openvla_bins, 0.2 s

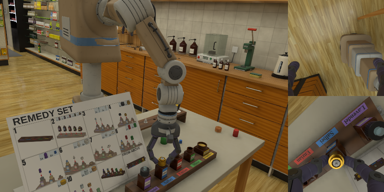R 62 215 790, -7 94 33, -100 -5 -5, 23, tips 0 -20 146, 0 20 147. L -115 -434 1613, -7 94 33, 47 32 -82, 126, tips 0 75 146, 0 -74 147. Base. Camera 547, 6 -94 -33

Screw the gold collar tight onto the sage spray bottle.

128 129 128 126 154 138 11 128 142 122 128 108 119 128 128 128 128 128 128 255 128 128 128 128 128 128 128 128 128
